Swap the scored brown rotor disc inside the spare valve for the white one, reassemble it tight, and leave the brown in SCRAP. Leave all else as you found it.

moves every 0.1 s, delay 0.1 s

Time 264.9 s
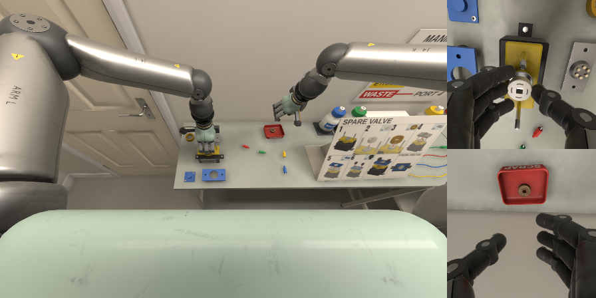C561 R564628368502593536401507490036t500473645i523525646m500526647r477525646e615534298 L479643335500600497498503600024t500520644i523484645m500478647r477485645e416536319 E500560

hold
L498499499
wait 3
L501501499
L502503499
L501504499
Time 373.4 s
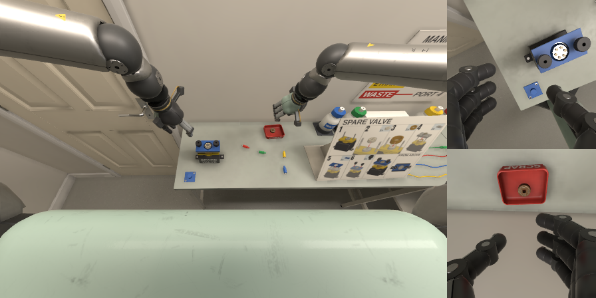C561 R564628368502593536401507490036t500473645i523525646m500526647r477525646e615534298 L455611334510598517591498459059t500539645i523462647m500462647r477462647e389509295 E500560

L478482498504470490500
L480484497503473490500
L489490498501484494500
L497497499500495498500
hold
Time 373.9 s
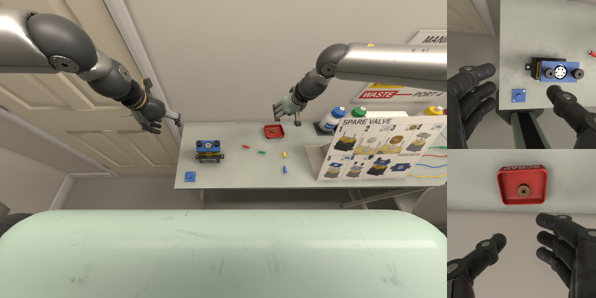C561 R564628368503593536401507490036t500473645i523525646m500526647r477525646e616534298 L447604334515595527599484500059t500539645i523462647m500462647r477462647e373514282 E500560

hold
hold
hold
hold
L500499498
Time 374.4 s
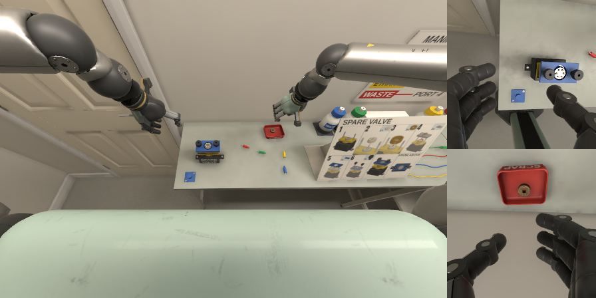C561 R564628368502593536401507490036t500473645i523525646m500526647r477525646e616534298 L446604334515595527599484500059t500539645i523462647m500462647r477462647e373514282 E500560

hold
hold
hold
hold
hold
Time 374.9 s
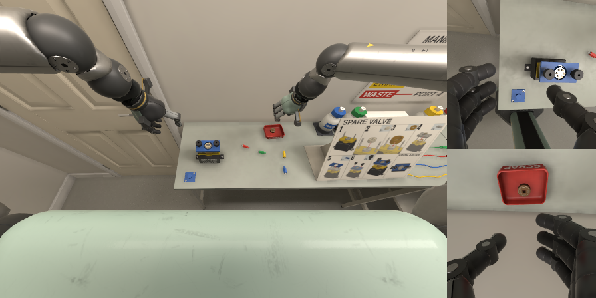C561 R564628368502593536401507490036t500473645i523525646m500526647r477525646e616534298 L447604334515595527599484500059t500539645i523462647m500462647r477462647e373514282 E500560

hold
hold
hold
hold
hold
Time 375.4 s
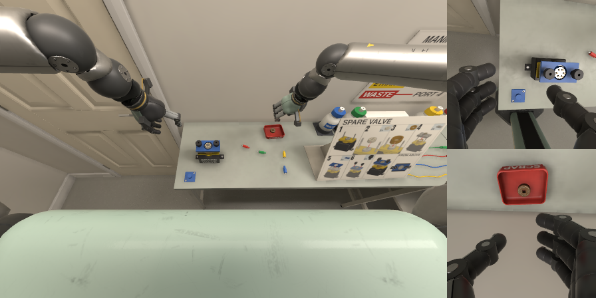C561 R564628368502593536401507490036t500473645i523525646m500526647r477525646e616534298 L447604334515595527599484500059t500539645i523462647m500462647r477462647e373514282 E500560

done
